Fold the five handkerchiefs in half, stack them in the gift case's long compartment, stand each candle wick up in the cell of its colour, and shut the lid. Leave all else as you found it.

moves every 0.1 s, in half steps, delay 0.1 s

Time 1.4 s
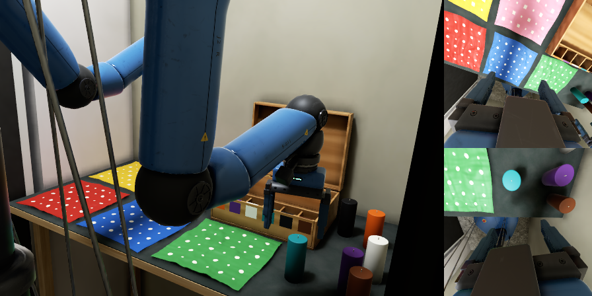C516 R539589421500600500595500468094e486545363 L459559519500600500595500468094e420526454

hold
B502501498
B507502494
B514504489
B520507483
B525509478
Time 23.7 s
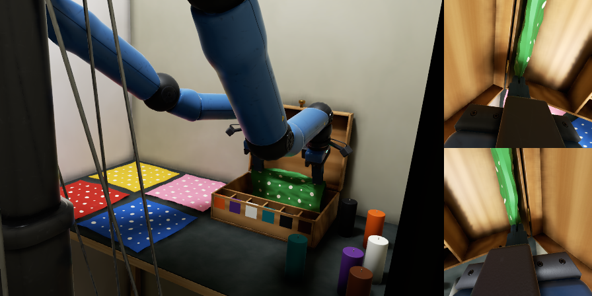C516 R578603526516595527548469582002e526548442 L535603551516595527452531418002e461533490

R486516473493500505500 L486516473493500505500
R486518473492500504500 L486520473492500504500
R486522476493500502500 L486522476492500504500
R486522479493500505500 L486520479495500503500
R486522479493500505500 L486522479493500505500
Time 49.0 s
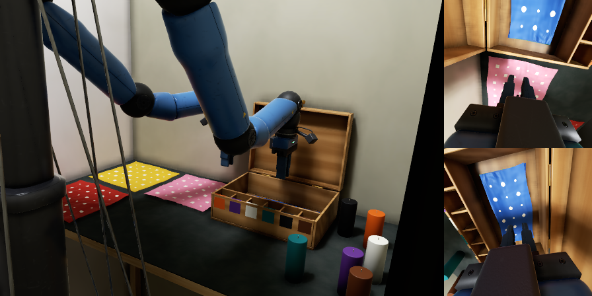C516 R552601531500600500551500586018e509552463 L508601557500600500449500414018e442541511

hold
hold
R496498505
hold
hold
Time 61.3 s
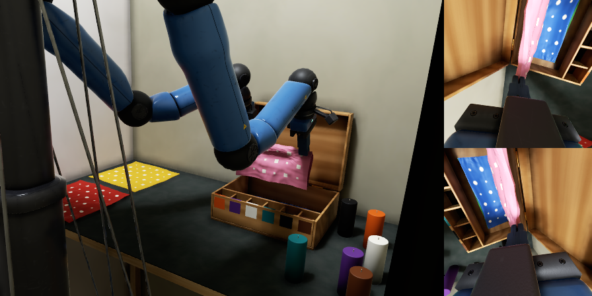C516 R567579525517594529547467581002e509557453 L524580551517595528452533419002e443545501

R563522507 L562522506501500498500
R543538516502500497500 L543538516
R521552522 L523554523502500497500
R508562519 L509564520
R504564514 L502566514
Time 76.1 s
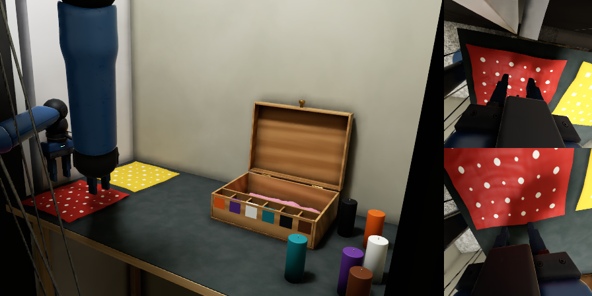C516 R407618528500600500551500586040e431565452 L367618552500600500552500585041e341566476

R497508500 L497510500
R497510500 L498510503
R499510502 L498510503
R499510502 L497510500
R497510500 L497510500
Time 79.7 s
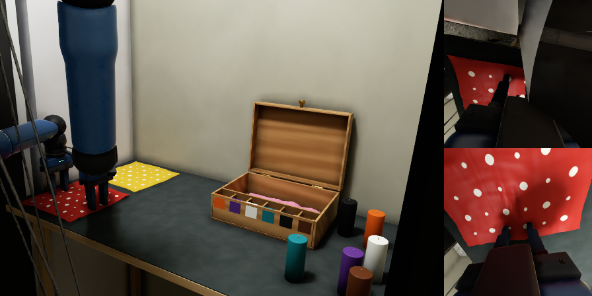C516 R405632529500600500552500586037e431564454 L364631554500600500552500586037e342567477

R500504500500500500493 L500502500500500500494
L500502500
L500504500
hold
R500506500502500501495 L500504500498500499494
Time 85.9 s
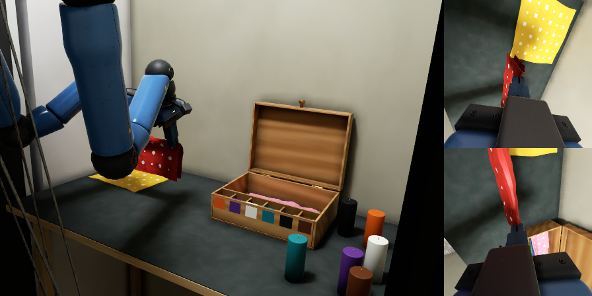C516 R467579533514596525548471583002e443565452 L425579557514596525548471583002e363564501

R559498496502502497500 L559498496
R542498498 L541498497
R520498498501500498500 L520498498
R504498498
hold
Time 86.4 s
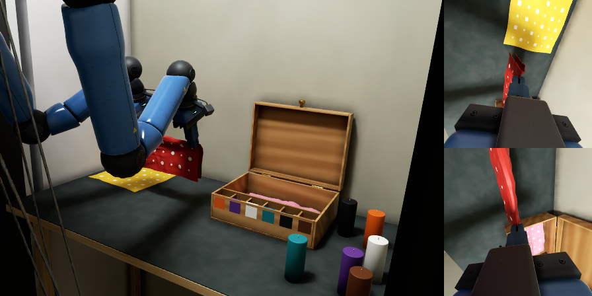C516 R481579532515595526548470582002e446564453 L439579556515595526548470582002e371561503

hold
R500500500
hold
hold
B501497500
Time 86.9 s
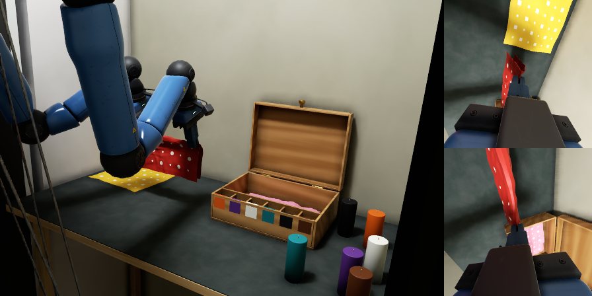C516 R481579532516595526548470582002e446564453 L439579556515595526548470582002e371562503

B503488500
B506474500
B510461500
B513451500
B514444500
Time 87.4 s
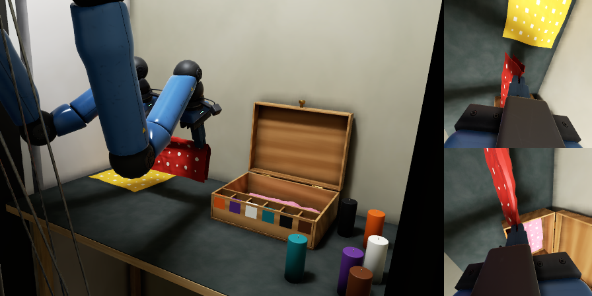C516 R489578529517595526548469582002e456564450 L447578554516595526548470582002e381562500

B514442500
B514444500
B513450500
B511459500
B508469500
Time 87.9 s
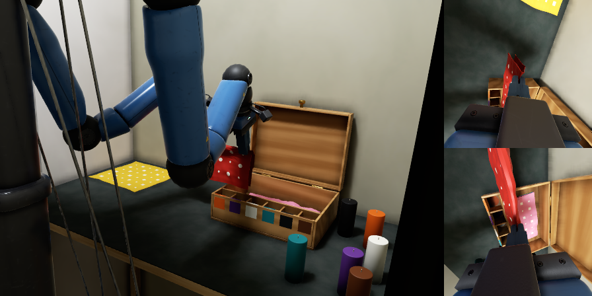C516 R522579520515595526548470582002e487564441 L480579544515595526548470582002e412562492

B504482500
B501494500
hold
hold
hold
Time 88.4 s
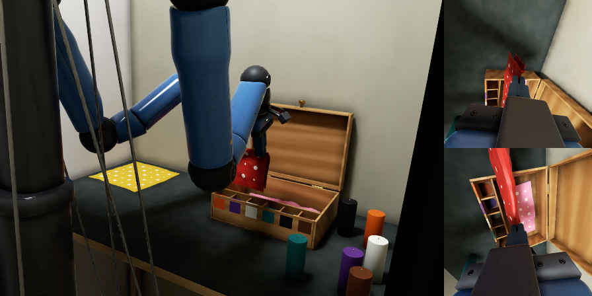C516 R531579517515595526548470582002e496564439 L489579542515595526548470582002e421562489

hold
hold
B500500500
hold
hold
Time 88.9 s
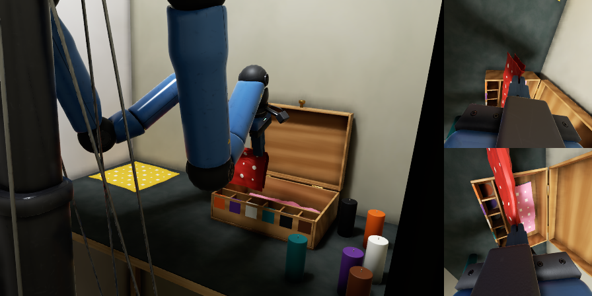C516 R530579517515595526548470582002e495564439 L489579542515595526548470582002e420562489

hold
hold
hold
hold
hold
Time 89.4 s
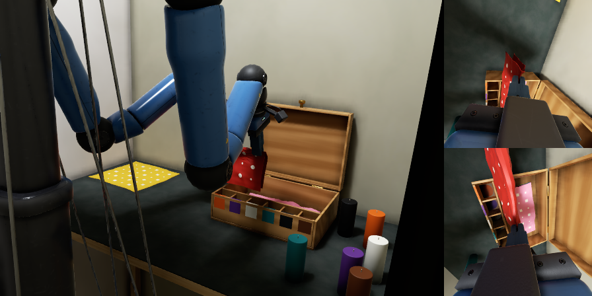C516 R529579518516595526548470582002e495564439 L488579542515595526548470582002e420562489

hold
hold
hold
hold
hold
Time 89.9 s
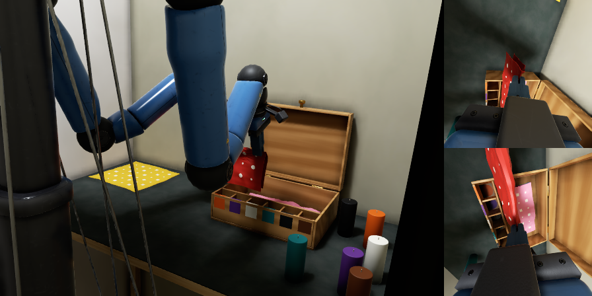C516 R529579517516595526548470582002e495564439 L488578542515595526548470582002e420562489

hold
hold
hold
hold
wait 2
R514500498 L514500498
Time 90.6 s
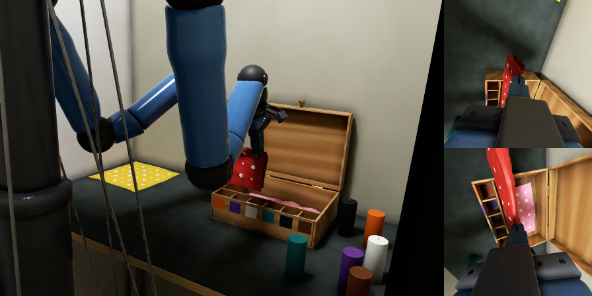C516 R530579517516595526548470582002e495564439 L488579542515595526548470582002e420562489

R532498498 L532500498
R552498498 L551498497
R565500498501500498500 L565498498501500498500
R570500502 L571500500503500500500
R569500503503500500500 L569500503
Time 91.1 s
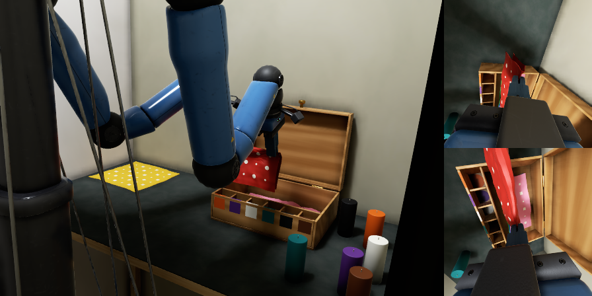C516 R542579517516595527548469582002e499563441 L500579542515595526548470582002e427559491

R566500507 L566498507501500498500
R565500508 L565498508502500497500
R564498510501500498500 L564498510
R564500513 L565500511
R569504516502500497500 L570504515502500497500
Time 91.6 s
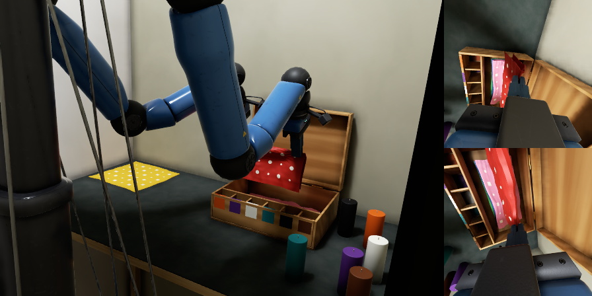C516 R560579519516595528548468582002e507560446 L519579544515595528548468582002e440551495

R570510517 L572510519
R562516521 L561516523
R551522525504500498500 L550522527504502498500
R539534528 L538536530
R525548530 L525548530502500497500
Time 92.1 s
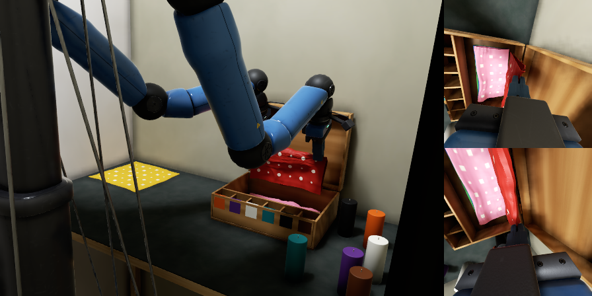C516 R577584525517594530547466581002e517555451 L536583550517594530548466581002e453540499

R514558524 L514558524
R507562513501500498500 L508562516
R502550507 L503552510
R500536503 L500538503
R500520500 L500518500
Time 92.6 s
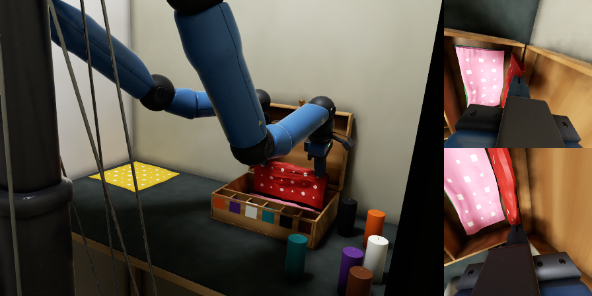C516 R581599530517594530547465581002e518554453 L539599555517594530547465581002e457534502

R498506499
hold
hold
hold
hold
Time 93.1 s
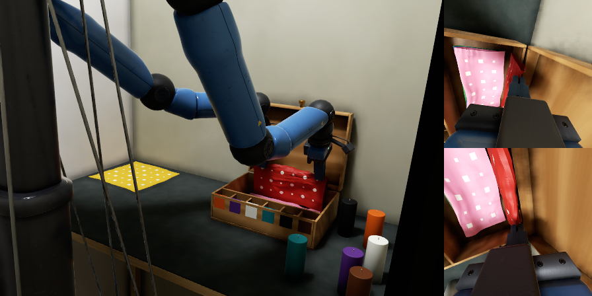C516 R581600530517594530547465581002e518554453 L539600555518594531547465581002e457534503

hold
R500498497
L500500497
hold
L500500500
hold
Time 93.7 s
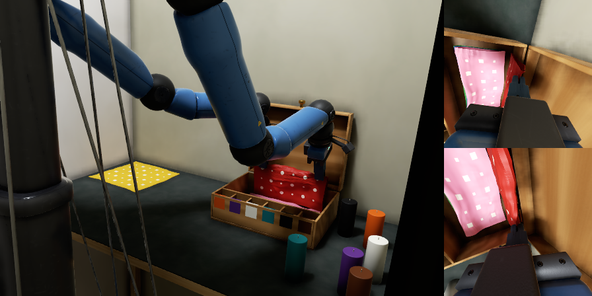C516 R581600530517594530547465581002e518554453 L539600554518594531547465581002e457534502

hold
hold
hold
hold
hold
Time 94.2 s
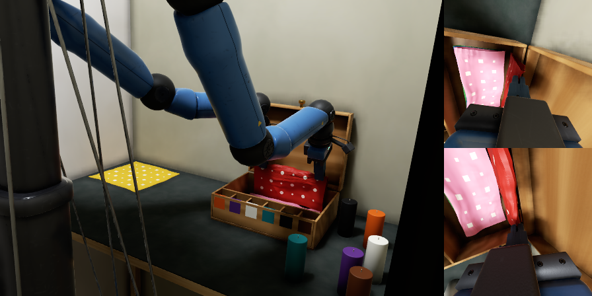C516 R581600530517594530547465581002e518554453 L539600555518594530547465581002e457534502

hold
hold
hold
R495502493 L495500493499500502500
R490504487497502500500 L490504487496500502500
R485506478495502503500 L485508478495500503500
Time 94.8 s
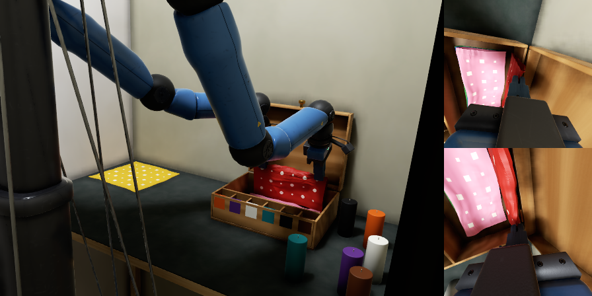C516 R580601529517594530547465581002e517554452 L539600554517594530548466581002e457534502

R483508474492500504500 L481510472493500505500
R481514472492500504500 L481514472492500504500
R481518472491500505500 L483516474492500504500
R483520474491500505500 L481520472491500505500
R483522474491500505500 L484522475491500505500
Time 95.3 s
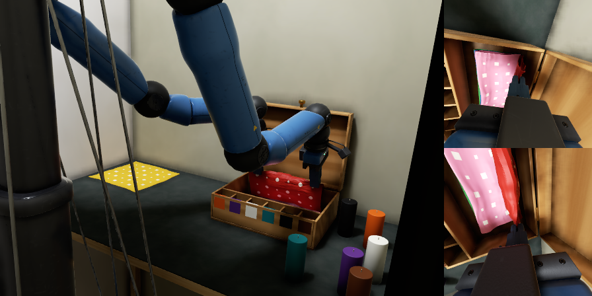C516 R575604522514596523549474583002e515557449 L534604546513596523549473583002e454539500

R484522475492500504500 L483522476491500505500
R486522476492500504500 L483522476491500505500
R486524476492500507500 L486524476492500504500
R486526476492500507500 L486526476491500505500
R485524478491500505500 L486526476491500505500
